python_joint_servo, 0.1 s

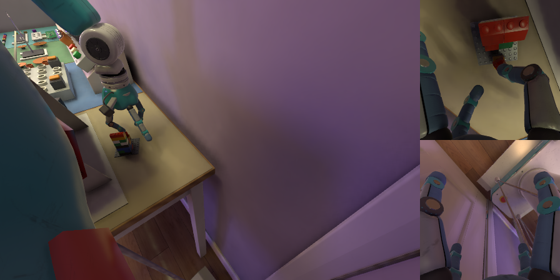R joints 11 39 -86 97 -164 60 172, 122 -222 671, -1 0 -100, 0 100 0, 126, tips 0 -73 123, 72 0 123, 0 72 123, -72 0 123. L joints 47 89 -104 109 73 -35 44, 232 505 851, -7 -1 -100, -99 -11 7, 30, tips 0 22 123, 94 0 110, 0 -21 123, -96 0 108. Torso joints 591. Base. Head 47 45. Camera 131 59 1188, 48 52 -71, 73 -68 0
right.servo_j([0.197, 0.675, -1.501, 1.696, -2.863, 1.045, 3.001])
right.gripper.move(0.126)
right.move_thumb(0.000, -0.073, 0.123)
right.move_index(0.072, 0.000, 0.123)
right.move_middle(0.000, 0.072, 0.123)
right.move_ring(-0.072, 0.000, 0.123)
left.servo_j([0.816, 1.553, -1.823, 1.894, 1.268, -0.614, 0.762])
left.gripper.move(0.030)
left.move_thumb(0.000, 0.022, 0.123)
left.move_index(0.094, 0.000, 0.110)
left.move_middle(0.000, -0.021, 0.123)
left.move_ring(-0.096, 0.000, 0.108)
torso.move(0.591)
base.move(0.000, 0.000, 0.000)
head.move(0.820, 0.785)

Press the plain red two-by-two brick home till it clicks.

left.servo_j([0.808, 1.539, -1.823, 1.878, 1.266, -0.607, 0.763])
left.move_thumb(0.000, 0.022, 0.124)
left.move_index(0.097, 0.000, 0.108)
left.move_ring(-0.096, 0.000, 0.109)
head.move(0.818, 0.784)
